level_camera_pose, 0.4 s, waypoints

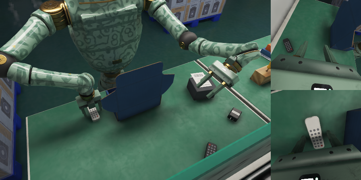R -230 716 519, -1 100 0, 89 1 45, 72. L 278 515 475, -70 64 -33, -43 1 90, 54. Base. Camera 1536, -1 73 68, 100 1 0
R442679380499600500589501545072 L570629369430564467457501590054 B500500500

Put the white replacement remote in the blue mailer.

R442681380499600500589501545072
